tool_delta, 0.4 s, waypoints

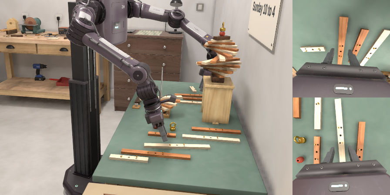R 89 572 1108, 37 93 0, 0 0 -100, 44. L 352 571 1743, -26 96 2, -7 1 -100, 44. Base. Camera 627, 1 34 94, 100 -2 0

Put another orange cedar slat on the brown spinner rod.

R500500500 L505501501499500499500 B500500500
